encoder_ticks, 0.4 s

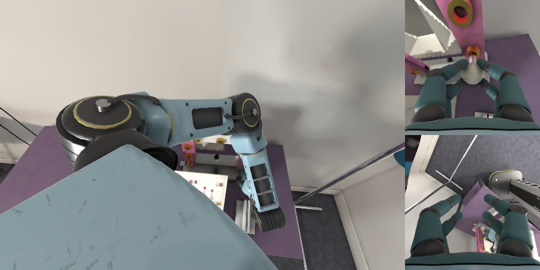R joints 68 58 -64 107 -99 101 51, 464 -261 1120, -1 0 -100, -100 9 0, 39, tips 18 -27 131, 19 28 131, -19 27 131, -19 -27 131. L joints 69 1 -134 87 -132 101 60, 397 153 886, 47 67 -57, 71 -67 -21, 13, tips 19 14 131, 19 -15 131, -19 -15 131, -19 16 130. Torso joints 853. Base. Head 52 56. Camera 98 55 1541, 34 44 -83, 79 -61 0
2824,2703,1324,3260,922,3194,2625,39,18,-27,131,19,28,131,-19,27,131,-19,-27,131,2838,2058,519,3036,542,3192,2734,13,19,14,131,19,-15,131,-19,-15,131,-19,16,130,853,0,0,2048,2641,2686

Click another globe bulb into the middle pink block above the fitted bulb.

2824,2703,1324,3261,922,3194,2625,39,18,-28,131,19,27,131,-19,28,131,-19,-28,131,2846,2070,515,3037,537,3181,2728,0,18,8,129,21,-5,127,-17,-5,127,-17,6,126,853,0,0,2048,2639,2685
